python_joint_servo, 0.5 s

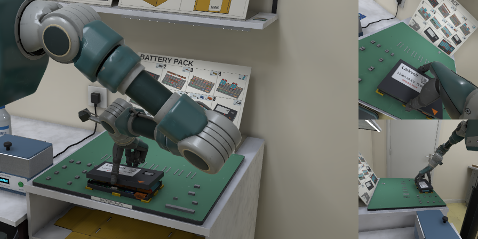R joints 7 59 -55 134 5 -66 73, 342 -137 58, -3 9 -100, 100 3 -3, 96, tips 16 -9 124, 24 105 125, 6 104 125, -10 43 56, -22 42 51. Torso joints 836. Base. Camera -780 -726 677, 88 34 -34, 37 -93 4
arm.servo_j([0.127, 1.031, -0.954, 2.337, 0.086, -1.157, 1.269])
arm.gripper.move(0.096)
arm.move_thumb(0.016, -0.009, 0.124)
arm.move_index(0.024, 0.105, 0.125)
arm.move_middle(0.006, 0.104, 0.125)
arm.move_ring(-0.010, 0.043, 0.056)
arm.move_little(-0.022, 0.042, 0.051)
torso.move(0.836)
base.move(0.000, 0.000, 0.000)

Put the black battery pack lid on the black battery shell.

arm.servo_j([0.113, 1.034, -0.954, 2.316, 0.072, -1.120, 1.277])
arm.gripper.move(0.083)
arm.move_thumb(0.016, 0.021, 0.127)
arm.move_index(0.023, 0.090, 0.129)
arm.move_middle(0.006, 0.090, 0.126)
arm.move_ring(-0.011, 0.043, 0.055)
